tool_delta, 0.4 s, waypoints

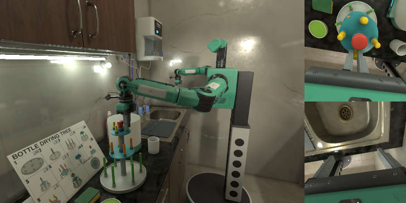R 292 320 1885, 0 100 0, 35 0 94, 110. L -130 304 763, 0 100 0, 33 0 94, 10. Base. Camera 609, 0 23 97, 100 2 0

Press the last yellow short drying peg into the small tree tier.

R500500500500500500500 L500500499500500500513 B500500500
